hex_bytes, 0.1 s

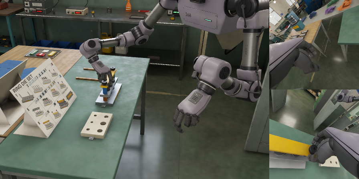R -167 718 1394, 0 100 0, 88 0 -48, 40, tips 15 19 124, 23 74 125, 5 74 125, -11 40 66, -27 38 59. L 189 555 749, 0 100 0, 81 0 58, 36, tips 15 -21 124, 23 -72 125, 5 -72 126, -11 -40 66, -27 -37 59. Base. Camera 869, 1 48 88, 100 -2 0

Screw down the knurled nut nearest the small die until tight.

8008008008008008009988008008008008008008007F47FF8008008008008008008008008008008008009F6800800800800800800800800800800800800800800800800800800
